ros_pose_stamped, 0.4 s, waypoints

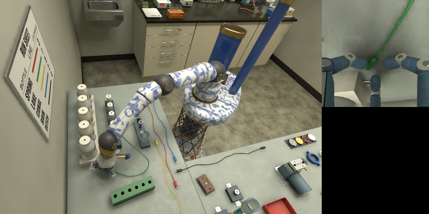R 664 -276 819, 8 -8 -99, 99 9 7, 30, tips 0 -23 133, 20 12 132, -19 12 132. Base. Camera 920 17 1706, -64 -20 -74, -43 89 13
pose: {position: {x: 0.6639, y: -0.2763, z: 0.8195}, orientation: {x: 0.676, y: 0.735, z: -0.004, w: 0.058}}
gripper: {position: 0.0298}
thumb: {thumb_x: 0.0000, thumb_y: -0.0231, thumb_z: 0.1326}
index: {index_x: 0.0197, index_y: 0.0117, index_z: 0.1324}
middle: {middle_x: -0.0195, middle_y: 0.0116, middle_z: 0.1323}
base: {forward: 0.0000, left: 0.0000, turn_left: 0.000}

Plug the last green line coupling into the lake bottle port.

pose: {position: {x: 0.6666, y: -0.2769, z: 0.7985}, orientation: {x: 0.678, y: 0.732, z: -0.002, w: 0.062}}
gripper: {position: 0.0301}
thumb: {thumb_x: 0.0000, thumb_y: -0.0234, thumb_z: 0.1324}
index: {index_x: 0.0205, index_y: 0.0116, index_z: 0.1323}
middle: {middle_x: -0.0189, middle_y: 0.0108, middle_z: 0.1327}
base: {forward: -0.0001, left: 0.0001, turn_left: 0.000}
